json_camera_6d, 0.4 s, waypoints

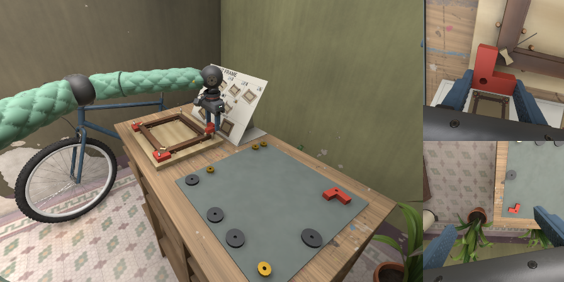R 321 -111 222, 3 84 54, -77 -33 55, 110. L 6 -70 899, 3 84 54, -57 -44 70, 55. Base. Camera 519, -3 -84 -54
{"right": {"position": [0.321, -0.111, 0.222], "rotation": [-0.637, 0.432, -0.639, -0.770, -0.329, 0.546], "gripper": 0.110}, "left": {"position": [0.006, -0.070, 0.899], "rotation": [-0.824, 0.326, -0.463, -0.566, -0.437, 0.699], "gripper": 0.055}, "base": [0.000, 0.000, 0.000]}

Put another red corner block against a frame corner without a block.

{"right": {"position": [0.320, -0.111, 0.222], "rotation": [-0.637, 0.432, -0.639, -0.770, -0.328, 0.547], "gripper": 0.110}, "left": {"position": [0.007, -0.064, 0.903], "rotation": [-0.824, 0.326, -0.464, -0.566, -0.437, 0.699], "gripper": 0.045}, "base": [0.000, 0.000, 0.000]}
